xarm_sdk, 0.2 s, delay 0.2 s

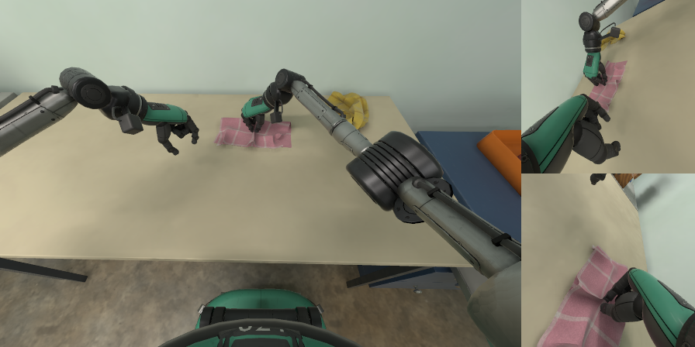R 670 22 796, 17 -4 -98, 21 98 0, 0, tips 14 41 125, 16 56 127, 6 44 74, -10 40 66, -21 39 59. L 505 202 886, -1 0 -100, -70 72 0, 25, tips 15 -19 124, 15 -74 125, 6 -43 74, -10 -40 66, -21 -39 59. Base. Head 0 45. Camera 146 0 1254, 59 0 -81, 0 -100 0
right.set_servo_cartesian([669.8, 21.6, 795.7, 179.9, 10.2, 167.7])
right.set_gripper_position(0)
right.move_thumb(14.4, 40.8, 125.0)
right.move_index(15.9, 55.8, 126.7)
right.move_middle(6.2, 43.9, 74.1)
right.move_ring(-9.8, 39.9, 65.6)
right.move_little(-21.3, 38.8, 59.3)
left.set_servo_cartesian([504.9, 201.6, 885.5, 179.7, -0.2, -135.9])
left.set_gripper_position(218)
left.move_thumb(14.8, -19.3, 124.2)
left.move_index(14.9, -74.4, 125.3)
left.move_middle(6.5, -43.4, 74.5)
left.move_ring(-10.1, -40.3, 65.7)
left.move_little(-21.4, -38.8, 59.2)
base.move(0.0, 0.0, 0.0)
head.move(0.1, 45.0)

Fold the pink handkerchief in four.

right.set_servo_cartesian([669.8, 19.7, 787.4, 180.4, 9.8, 167.8])
right.move_thumb(17.6, 67.9, 112.1)
right.move_index(21.9, 24.5, 111.7)
right.move_middle(6.2, 44.0, 68.9)
right.move_ring(-9.7, 40.2, 60.7)
right.move_little(-20.1, 39.1, 55.0)
left.set_servo_cartesian([506.5, 201.9, 884.4, 179.7, -0.3, -135.9])
left.set_gripper_position(216)
left.move_thumb(14.9, -19.1, 124.2)
left.move_index(14.9, -74.0, 125.3)
left.move_middle(6.4, -43.5, 74.6)
left.move_ring(-10.3, -40.6, 65.0)
left.move_little(-21.1, -38.9, 59.2)
